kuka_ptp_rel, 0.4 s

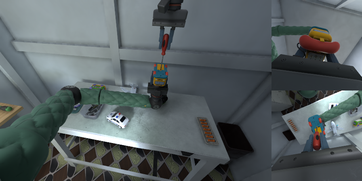R joints 120 33 -92 111 118 -94 85, 627 -28 543, 1 0 -100, 12 99 0, 22. L joints 68 27 -94 105 -114 -98 99, 651 -28 394, -1 0 100, 0 100 0, 57. Torso joints 670. Base. Head 9 39. Camera 149 13 689, 76 13 -64, 16 -99 0

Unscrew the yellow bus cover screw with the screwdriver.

R: PTP_REL {A1 -5.58, A2 -0.05, A3 6.52, A4 -0.01, A5 -2.85, A6 -4.70, A7 -45.89}
R: GRIP(0.0)
L: PTP_REL {A1 -0.06, A2 -0.02, A3 -0.04, A4 -0.06, A5 -0.07, A6 -0.06, A7 0.01}
L: GRIP(47.4)
SET_torso({t1 1.2})
